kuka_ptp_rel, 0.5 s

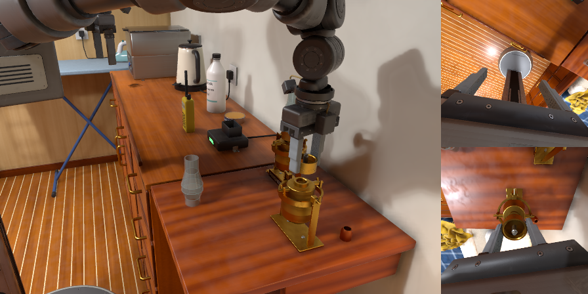R joints 116 62 -131 87 -73 13 -157, 490 -554 173, 0 0 -100, 100 1 0, 47. L joints 123 11 -93 142 -66 22 -135, 305 86 294, 0 0 -100, 0 -100 0, 110. Torso joints 842. Camera 9 -960 490, 51 75 -43, 83 -56 1

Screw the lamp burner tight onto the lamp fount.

R: PTP_REL {A1 -3.20, A2 -0.08, A3 0.16, A4 -0.21, A5 2.82, A6 -1.19, A7 0.51}
R: GRIP(43.6)
